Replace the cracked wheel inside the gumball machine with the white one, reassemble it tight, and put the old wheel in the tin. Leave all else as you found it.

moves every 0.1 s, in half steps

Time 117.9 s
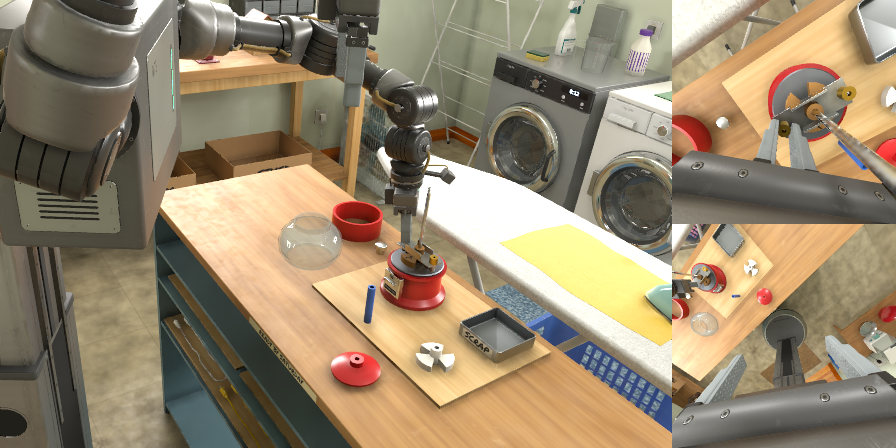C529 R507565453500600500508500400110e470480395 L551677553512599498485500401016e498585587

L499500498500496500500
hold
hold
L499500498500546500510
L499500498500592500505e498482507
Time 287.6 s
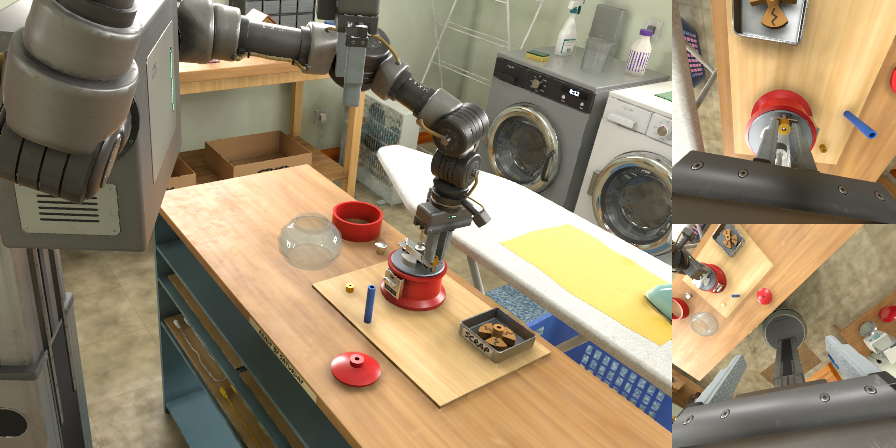C529 R507565453500600500508500400110e470481395 L564677534497600505413500451016e516580552

L500500500500544500500
L500500500500578500500e500474503
L500500500500560500500
L500500500500524500500
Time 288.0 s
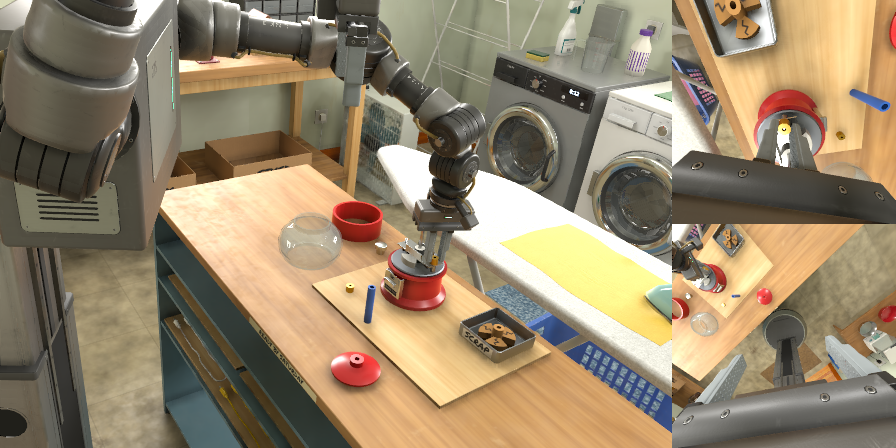C529 R507565453500600500508500400110e470481395 L564677534499600505401500486016e516577552

hold
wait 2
L500500500500500500510
L500500500500500500505
hold
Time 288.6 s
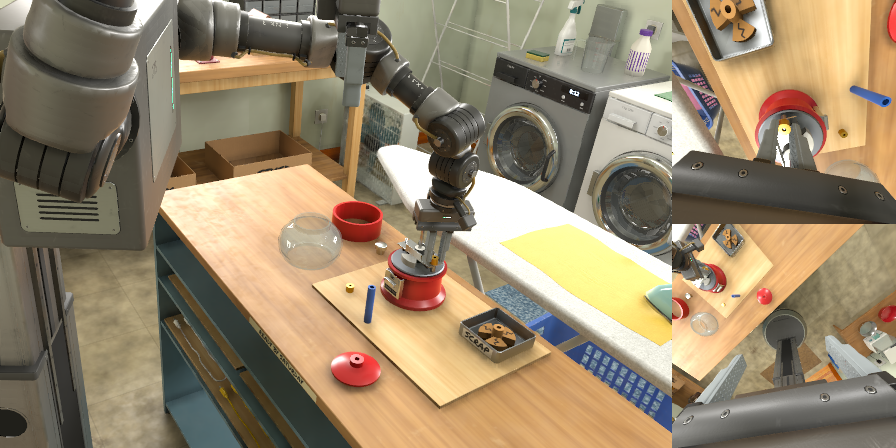C529 R507565453500600500508500400110e470481395 L564677534499600505401500488021e516577552

hold
L500500500500476500500
L500500500500436500500
L500500500500430500488
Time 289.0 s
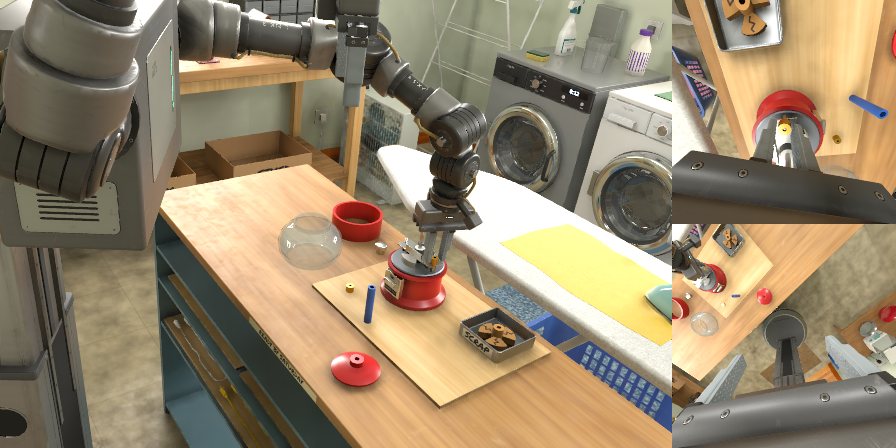C529 R507565453500600500508500400110e470481395 L564677534498600505406500467021e516578552

L500500500500462500500
L500500500
hold
L500500500500500500500
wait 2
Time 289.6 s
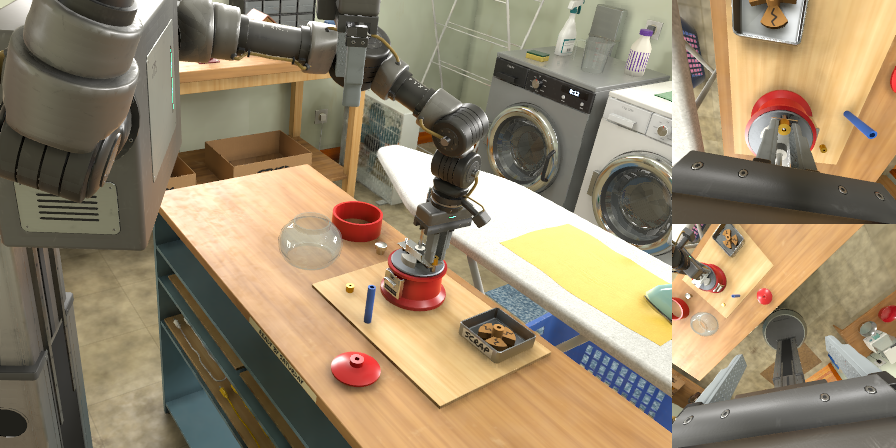C529 R507565453500600500508500400110e470481395 L564677534497600505413500451016e516580552

L500500500500542500500
L500500500500578500500
L500500500500562500500
hold
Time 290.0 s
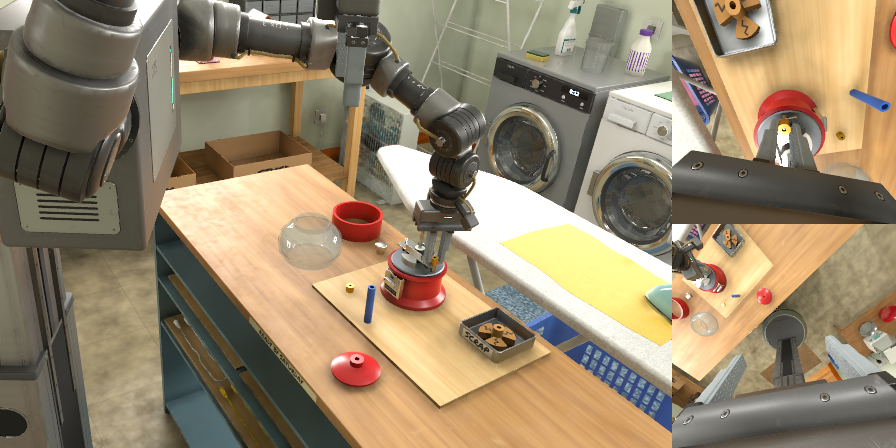C529 R507565453500600500508500400110e470481395 L564677534499600505401500486016e516578552

L500500500500504500500
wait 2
L500500500500500500510
L500500500500500500505
hold
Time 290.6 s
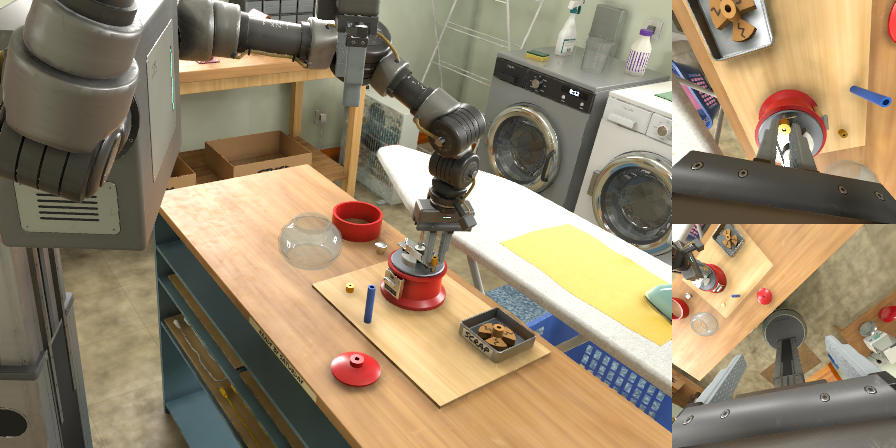C529 R507565453500600500508500400110e470481395 L564677534499600505401500488017e516578552

hold
L500500500500476500500
L500498500500436500500
L500500500500430500488
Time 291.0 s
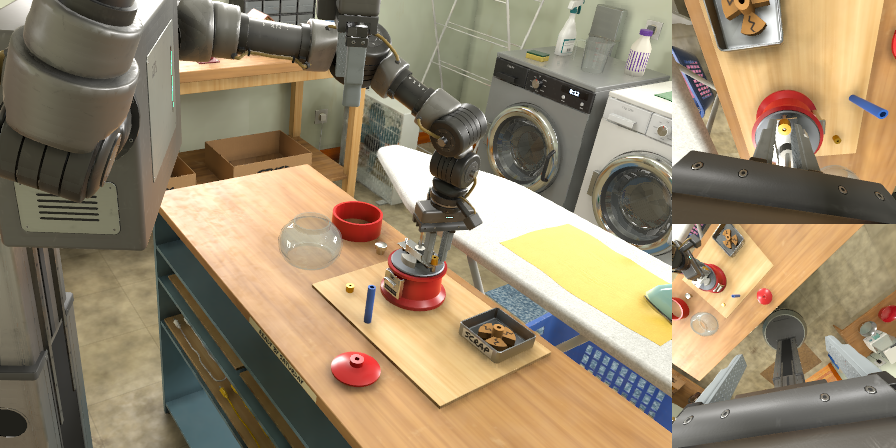C529 R507565453500600500508500400110e470481395 L564677534498600505406500467021e516579552

L500500500500462500500
hold
L500500500
L500500500500500500500
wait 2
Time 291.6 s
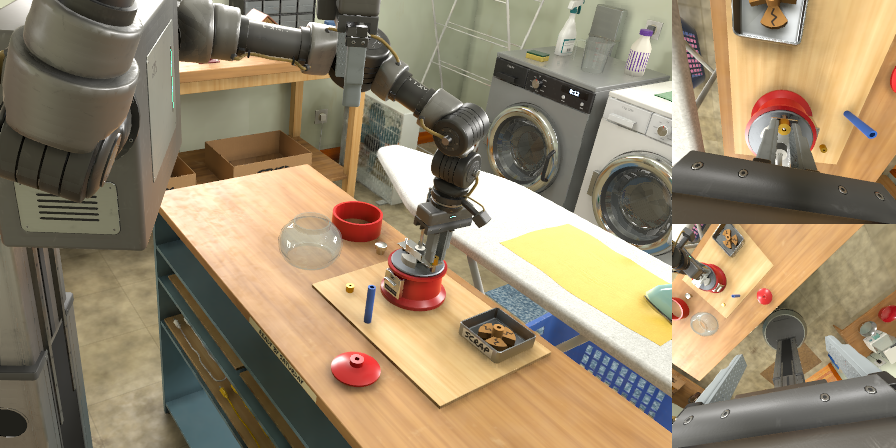C529 R507565453500600500508500400110e470481395 L564677534497600505412500452016e515580552

L500500500500542500500e501484502
L500500500500578500500
L500500500500560500500
L500500500500524500500
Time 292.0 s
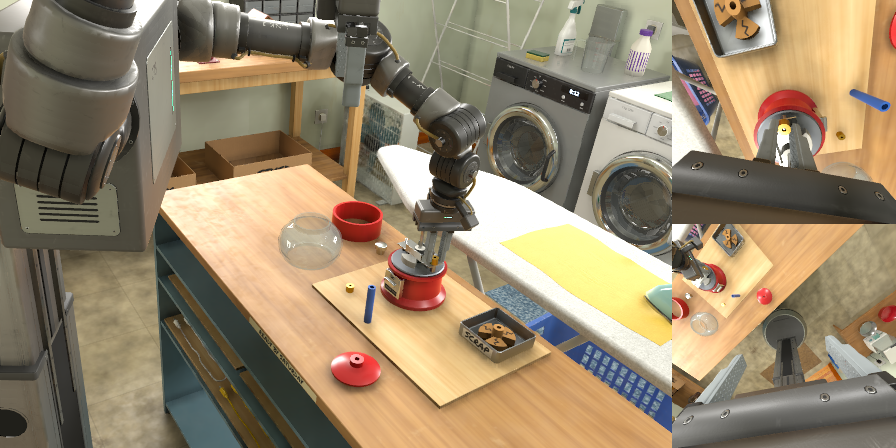C529 R507565452500600500508500400110e470481395 L564677534499600505401500486016e516577552

hold
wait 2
L498500501500500500510
L498500501500500500505
hold
